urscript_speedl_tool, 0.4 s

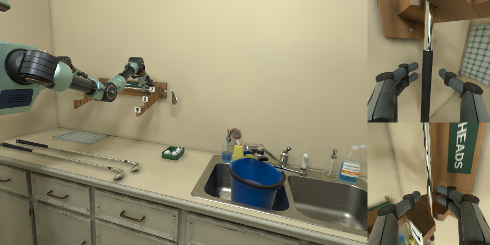R -228 114 1478, 23 71 67, 23 -71 67, 32, tips 0 -26 146, 12 24 146, -12 24 146. L -729 112 1643, 25 65 72, -21 76 -61, 40, tips 0 29 145, 12 -28 147, -12 -29 146. Base. Camera 510, 1 21 98, 100 -6 0

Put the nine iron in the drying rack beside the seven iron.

speedl(in_tool([0.010, -0.015, -0.086, 0.00, 0.00, 0.00]), a=5) # right
rq_move(189) # right
set_thumb([0.000, 0.000, 0.000]) # right
set_index([0.000, 0.000, 0.000]) # right
set_middle([0.000, 0.000, 0.000]) # right
speedl(in_tool([-0.004, 0.023, -0.089, -0.04, 0.01, -0.01]), a=5) # left
rq_move(174) # left
set_thumb([0.000, 0.000, 0.000]) # left
set_index([0.000, 0.000, 0.000]) # left
set_middle([0.000, 0.000, 0.000]) # left
set_base([0.000, 0.000, 0.000])
